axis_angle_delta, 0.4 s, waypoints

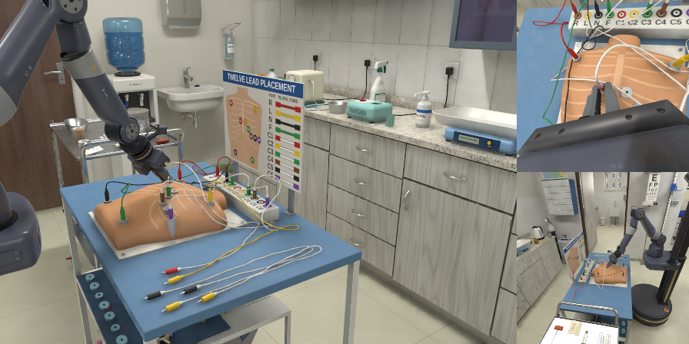R 547 202 124, 57 24 -79, 39 -92 0, 11. Base. Camera 110 -986 563, 51 80 -32, 84 -54 -1

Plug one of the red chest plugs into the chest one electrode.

position: 0.0 0.0 -0.9; rotation: 0.48 -0.29 0.83 0.1; gripper: 0.0
base: 0.0 0.0 0.0
